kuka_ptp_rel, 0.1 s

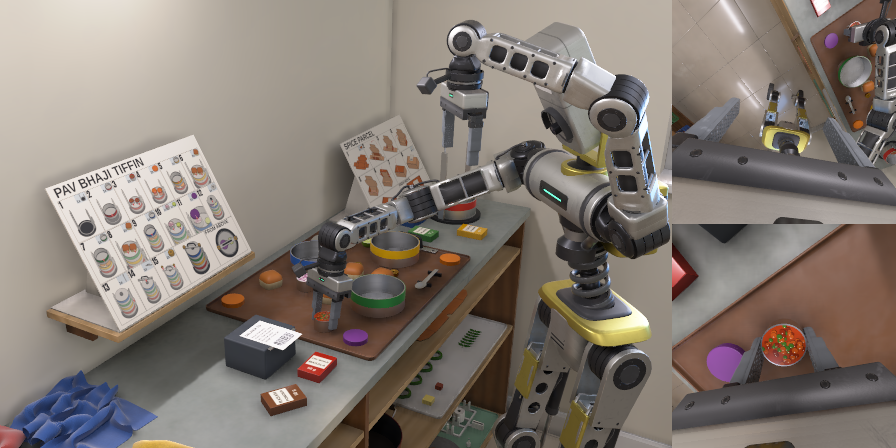R joints 65 18 -63 56 59 -82 6, 599 -141 28, 14 7 -99, 45 -89 0, 51. L joints 158 13 -130 67 -25 106 -141, 389 110 508, 0 0 -100, 0 -100 0, 110. Torso joints 477. Base. Camera 957 1390 928, -23 -90 -38, -97 25 0

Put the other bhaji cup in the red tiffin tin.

R: PTP_REL {A1 0.54, A2 0.31, A3 0.28, A4 0.87, A5 0.20, A6 -1.01, A7 0.35}
R: GRIP(40.8)
L: PTP_REL {A1 0.03, A2 0.03, A3 0.00, A4 0.07, A5 0.00, A6 -0.03, A7 0.02}
